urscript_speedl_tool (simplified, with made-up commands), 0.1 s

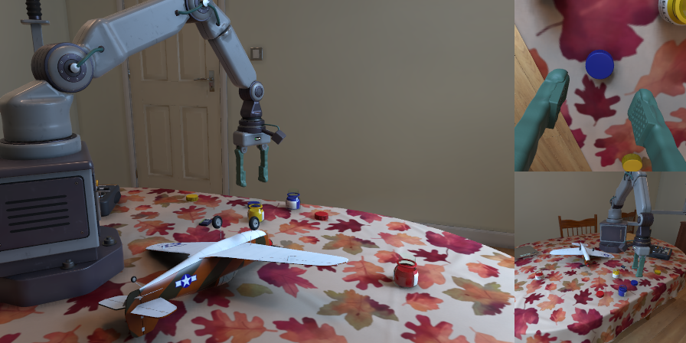R -14 277 1021, 0 100 0, -79 0 -61, 53. Camera 1115, 0 25 97, 100 0 0

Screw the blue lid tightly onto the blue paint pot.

speedl(in_tool([0.004, -0.005, 0.051, 0.00, 0.00, 0.00]), a=5)
rq_move(119)
